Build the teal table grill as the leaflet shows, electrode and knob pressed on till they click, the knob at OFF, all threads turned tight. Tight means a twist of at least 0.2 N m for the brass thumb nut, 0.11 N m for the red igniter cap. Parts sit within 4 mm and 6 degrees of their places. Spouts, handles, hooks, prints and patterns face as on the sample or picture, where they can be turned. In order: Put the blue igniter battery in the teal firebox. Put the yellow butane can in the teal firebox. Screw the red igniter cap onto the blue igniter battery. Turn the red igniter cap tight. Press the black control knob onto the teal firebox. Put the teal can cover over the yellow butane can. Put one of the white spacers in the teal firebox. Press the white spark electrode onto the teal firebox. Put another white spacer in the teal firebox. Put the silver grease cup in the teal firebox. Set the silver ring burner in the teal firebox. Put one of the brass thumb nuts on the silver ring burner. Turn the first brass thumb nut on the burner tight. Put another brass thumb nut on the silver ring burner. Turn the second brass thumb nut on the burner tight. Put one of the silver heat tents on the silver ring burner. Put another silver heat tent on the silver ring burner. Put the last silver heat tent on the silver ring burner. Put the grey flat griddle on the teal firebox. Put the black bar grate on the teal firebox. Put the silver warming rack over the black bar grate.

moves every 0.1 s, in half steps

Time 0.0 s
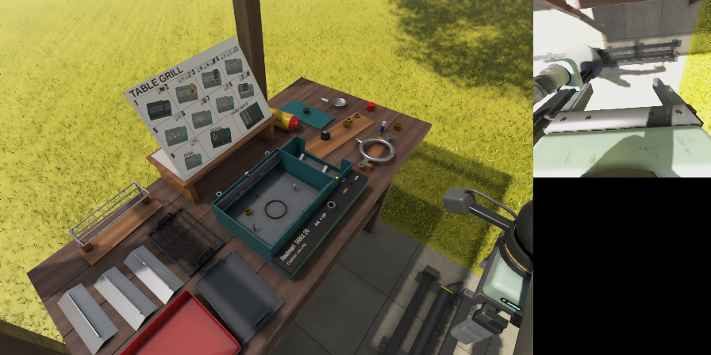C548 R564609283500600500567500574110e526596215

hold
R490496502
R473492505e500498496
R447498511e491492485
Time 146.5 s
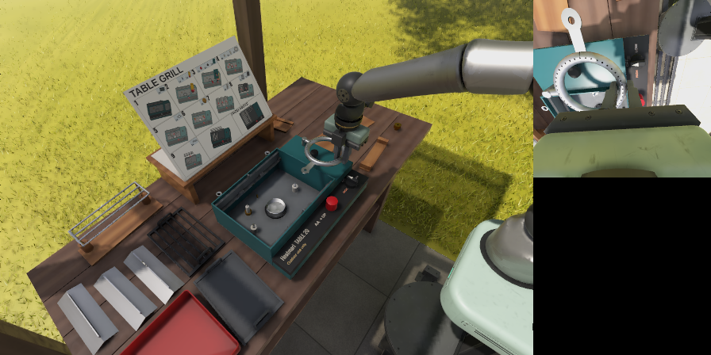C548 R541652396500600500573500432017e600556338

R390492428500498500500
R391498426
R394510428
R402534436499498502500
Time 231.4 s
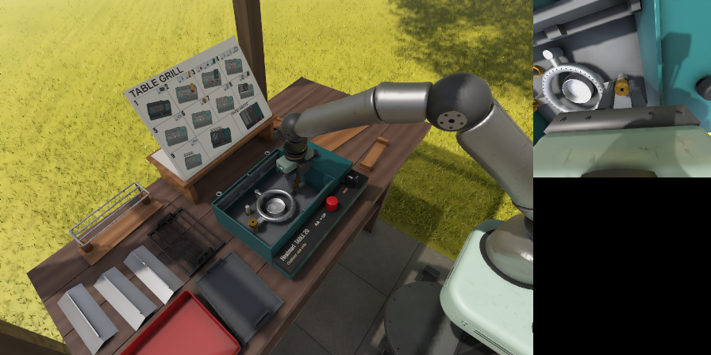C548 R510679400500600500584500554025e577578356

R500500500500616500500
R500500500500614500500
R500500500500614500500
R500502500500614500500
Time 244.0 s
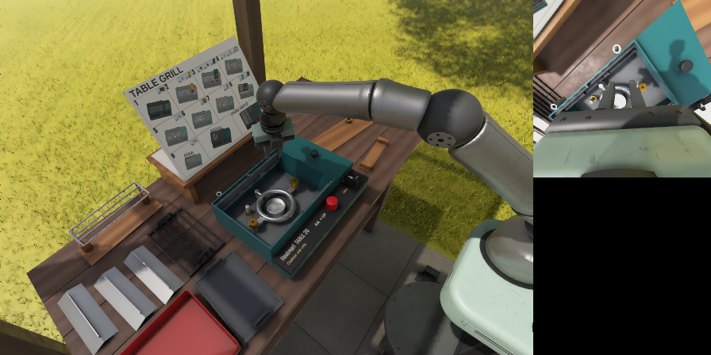C548 R494652407496599516597500525025e572582350

R490498502
hold
hold
hold
B500502500
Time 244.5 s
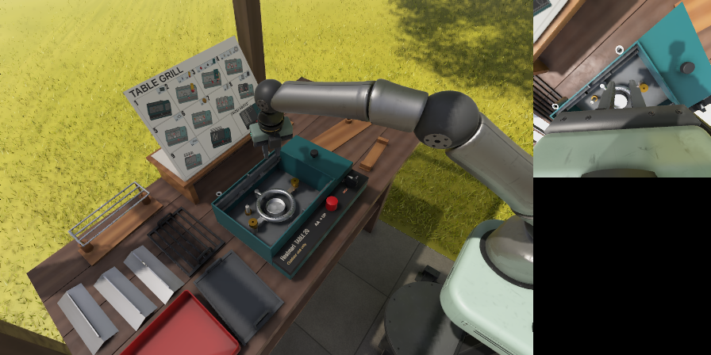C548 R493652407496599516597500525025e572583351

B500507500
R500500500 B500514500
B500521500
B500528500
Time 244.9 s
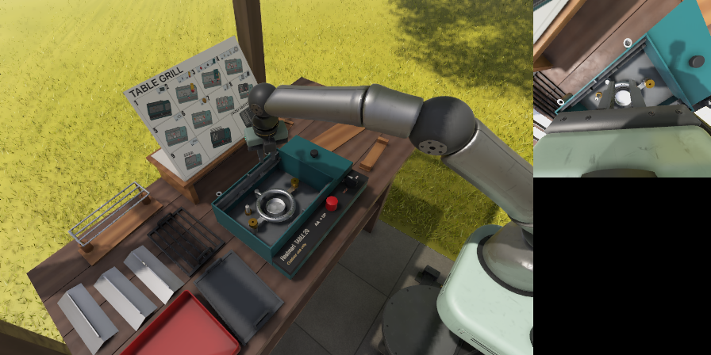C548 R488652402496599516597500525025e568583346

B499536500
B499542500
B500547500
B500553500
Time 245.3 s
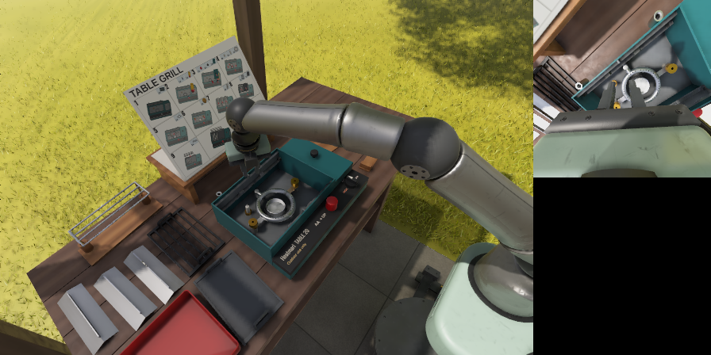C548 R475652388496599516597500525025e556583333

B499558500
B499562500
B500565500
B499567500
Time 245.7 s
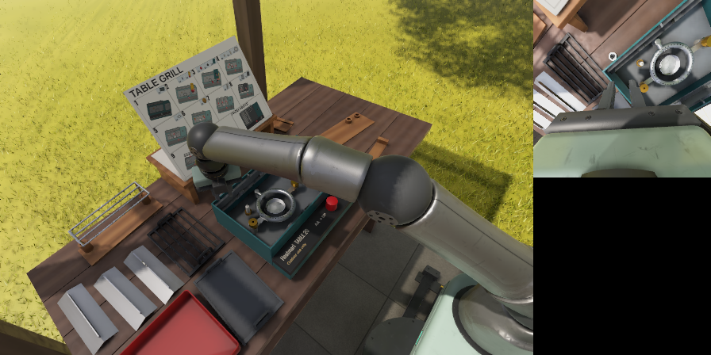C548 R457652367496599516597500525025e538583313

B499569500
B500570500
B499571500
B499571500
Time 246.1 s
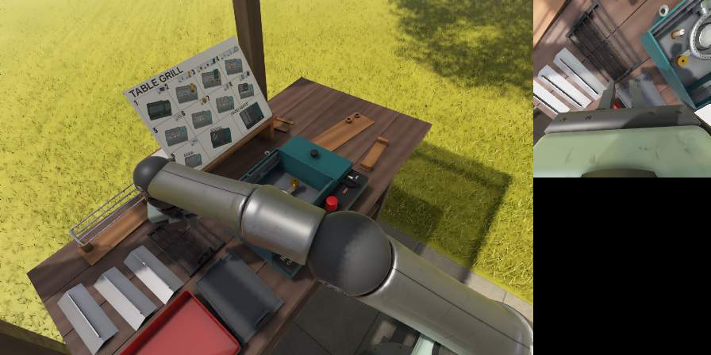C548 R436652343496599516597500525025e518583290

B500569500
B499567500
B499564500
B500561500
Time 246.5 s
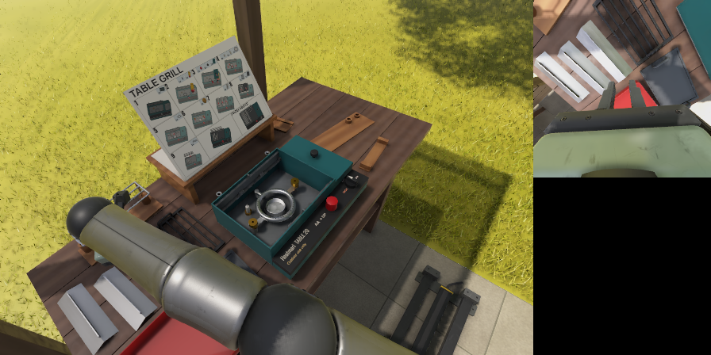C548 R417652322496599516597500525025e498583268

B499557500
B499553500
B500547500
B500541500
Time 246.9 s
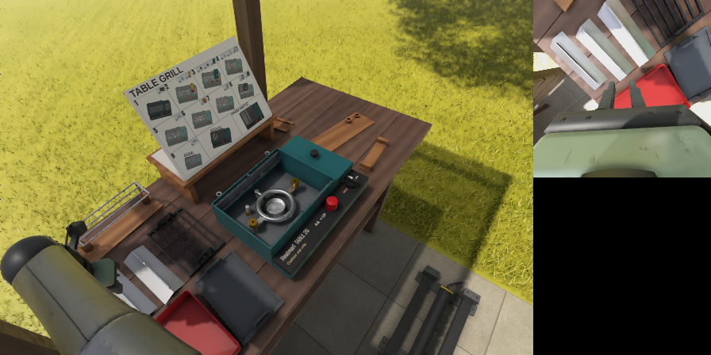C548 R402652305496599516597500525025e482583250

B499535500
B499528500
B500521500
B500514500
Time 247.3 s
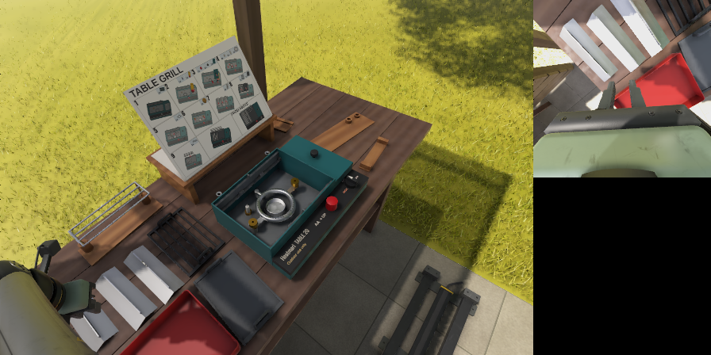C548 R394652296496599516597500525025e474583240

hold
hold
hold
hold
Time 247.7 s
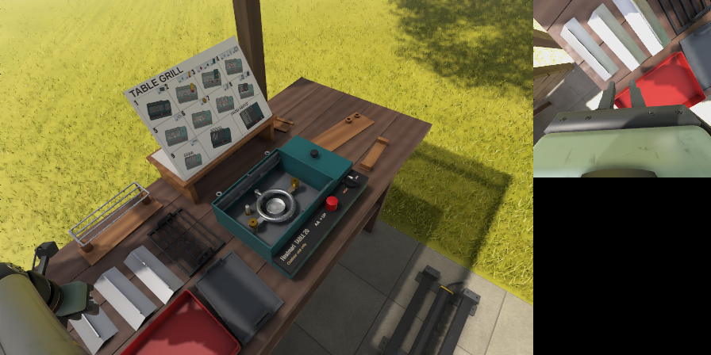C548 R394652296496599516597500525025e473583239

hold
hold
R485510500502494501500
R468524499504484502500
R451546497509466504500
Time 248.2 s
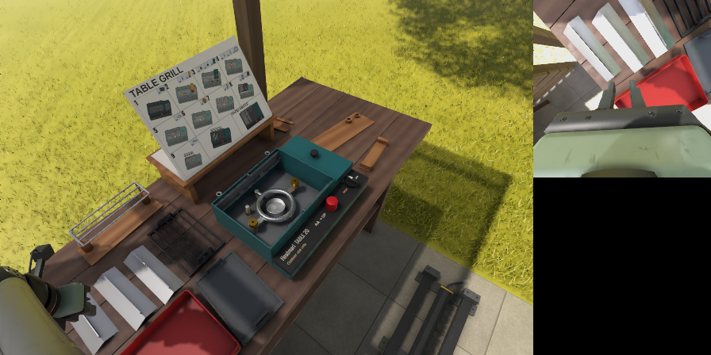C548 R391655296495598517595500530025e471585240

R439564499513448506500
R439582503516438509500
R447590511514438513500
R462582511510452511500
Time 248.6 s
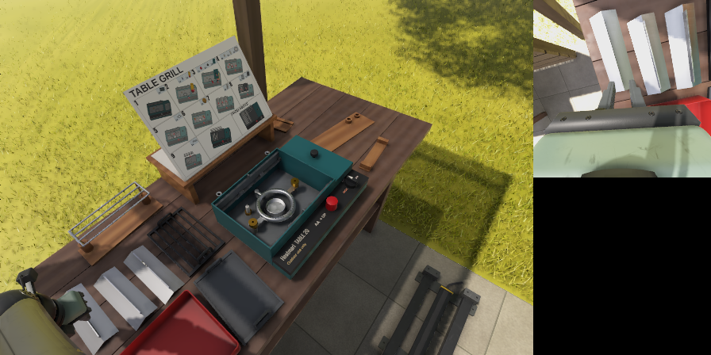C548 R378671297480595522574500567025e467592242

R473570512506470507500
R481548509503484503500
R489528510
R493512506
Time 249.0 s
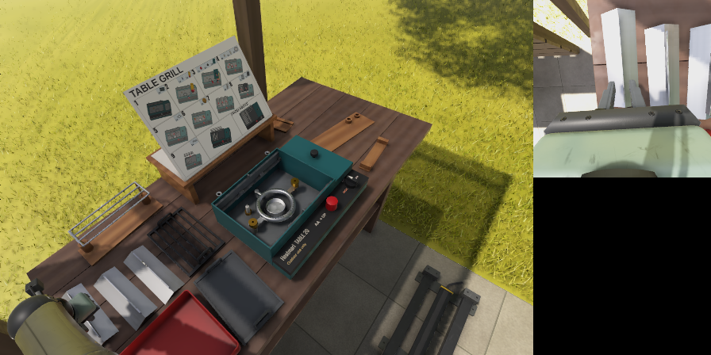C548 R374683299474594522563500577025e465599246

hold
hold
hold
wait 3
R496514505
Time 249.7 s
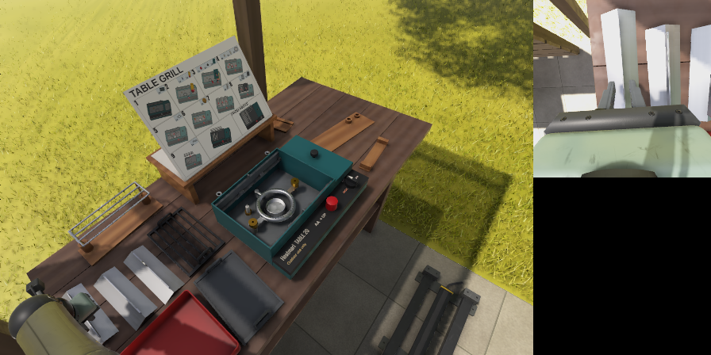C548 R373683299474594522563500577025e464600247

R493528510499500502500
R493530510
R498522505
R499514502
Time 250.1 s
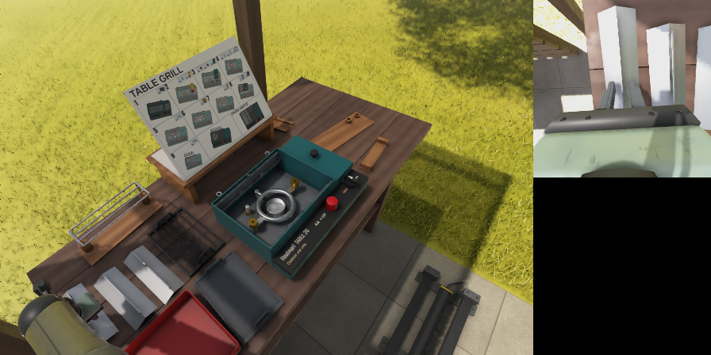C548 R372689301473594521563501577025e463604248

hold
R500500500
R498500499500500500475
hold
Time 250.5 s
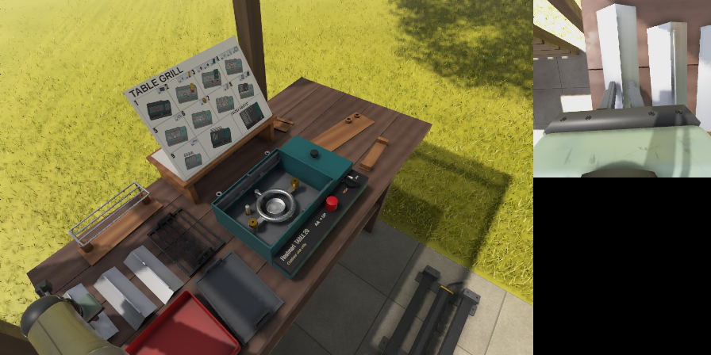C548 R372689301473594521563501577007e463604248

R500500500
hold
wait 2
R500480500
R502458501
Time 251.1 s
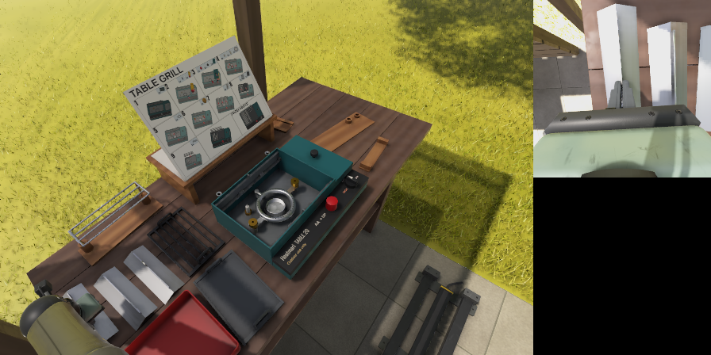C548 R372688301474594521563501577002e463604248

R511430509
R525414518500502500500
R551410534
R574422549
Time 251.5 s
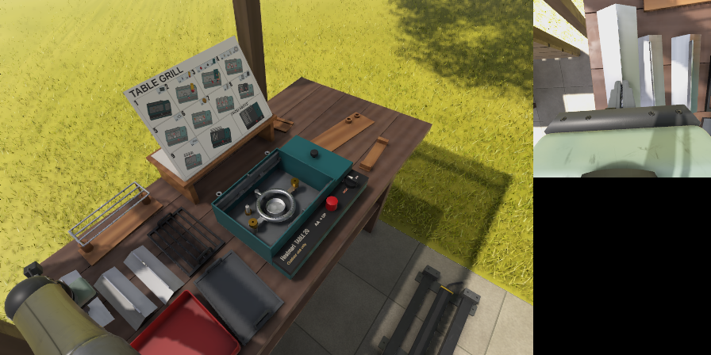C548 R378671305473594521564501577002e469592249

R592442564
R601460568
R604474571500502500500
R606482572
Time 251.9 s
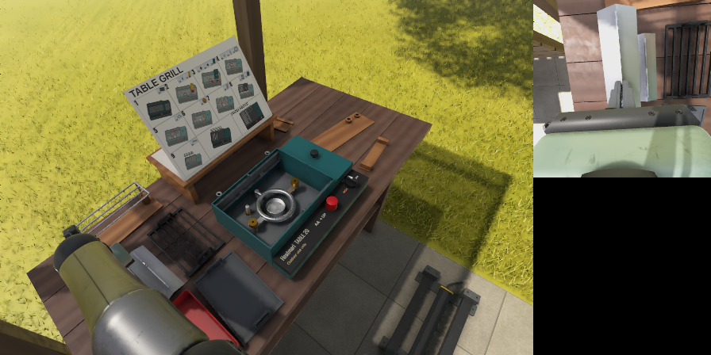C548 R400661319473594521564501576002e483577254

R606486572
R606486572
R606484572501502498500
R606484572
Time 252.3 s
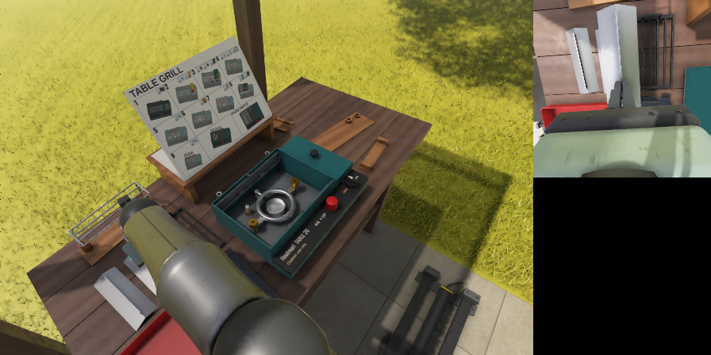C548 R424658334474594522565500576002e496570260

R607486573
R607486573500502500500e548486526
R606484572
R606486572
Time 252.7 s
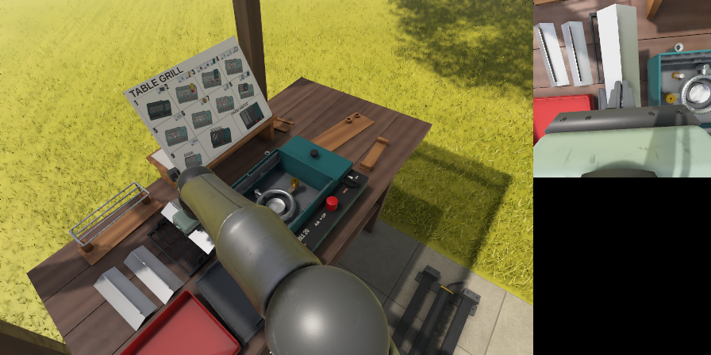C548 R447655350474594522566500575002e507566266

R607486573
R606484572
R606484572500502500500
R606486572
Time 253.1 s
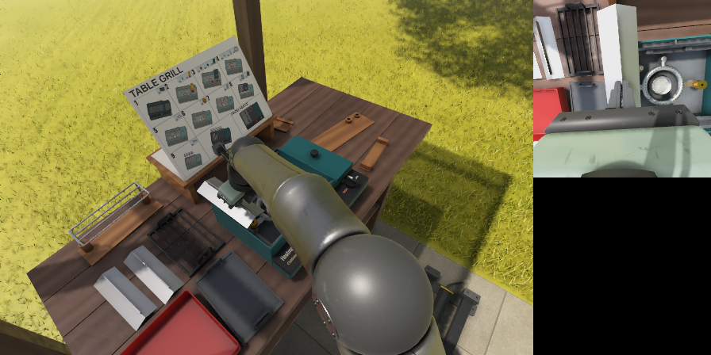C548 R471652365474594522566500575002e518567273

R606486572
R606486572
R606492572502502501500
R604498571
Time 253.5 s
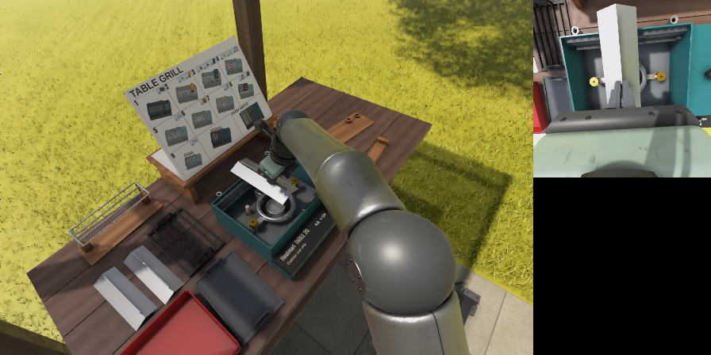C548 R495650381474594522567500575002e528571282

R596512565
R583526555
R558540537
R532544521
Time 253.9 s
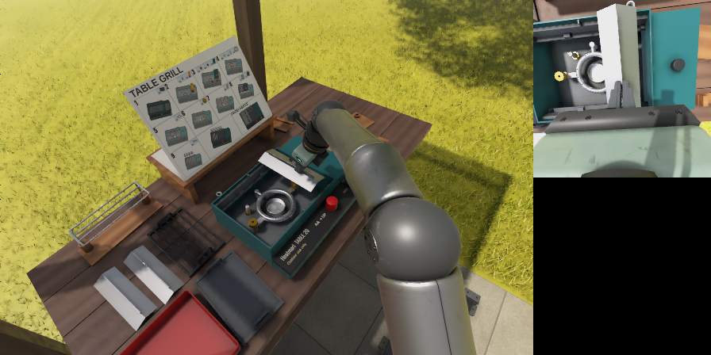C548 R513655392474594523567500574002e536579291

R512538508
R505526502
hold
R500502500
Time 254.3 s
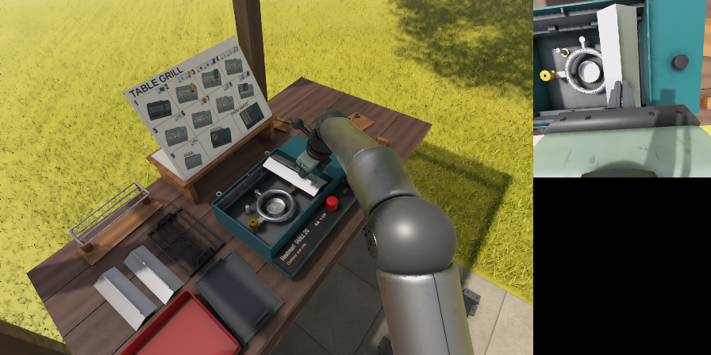C548 R515661393474594523567500574002e537581293

hold
hold
R500500500
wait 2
R499508502
R501518503500498500500
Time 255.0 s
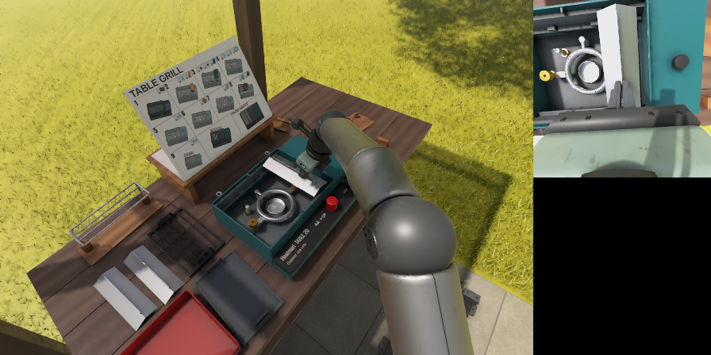C548 R515662393474594523567500574002e537581293

R501524503
R500522500
R498522499
R500520500
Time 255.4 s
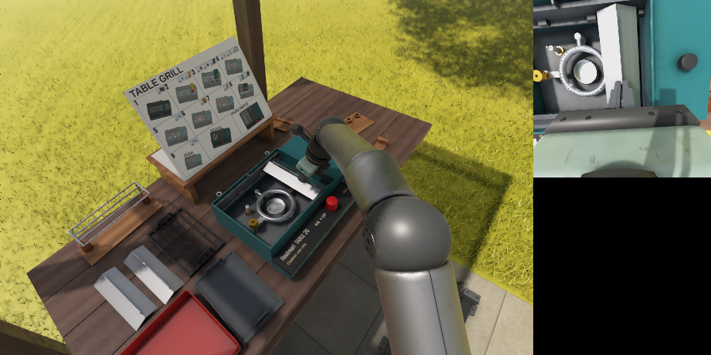C548 R515667393474594522566500575002e537583295

R501514498
R501508498
hold
hold
R500500500
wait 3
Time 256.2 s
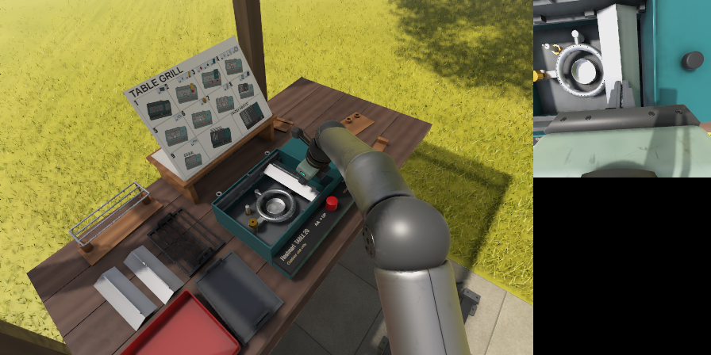C548 R515669393474594522566500575002e537583295

R500500500500500500513
hold
hold
hold
R501494498
